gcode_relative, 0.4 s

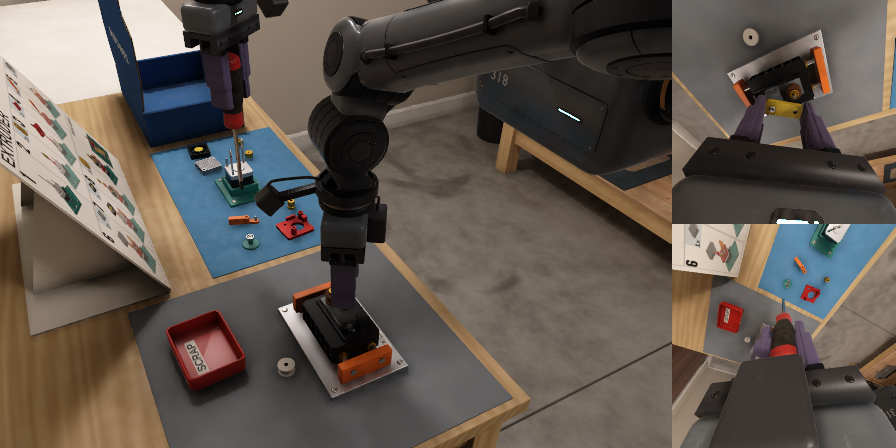R 454 -180 271, -1 1 -100, -79 -61 0, 30. L 402 51 99, 0 0 -100, -54 -84 0, 47. Base. Camera 657 525 595, -36 -71 -60, -89 45 0

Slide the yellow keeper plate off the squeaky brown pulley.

T1 G91 G1 X0.0 Y0.0 Z0.0 A0.0 B0.0 C0.0 S0.3
T2 G91 G1 X-5.2 Y5.6 Z-0.7 A0.0 B-0.1 C-27.3 S37.2
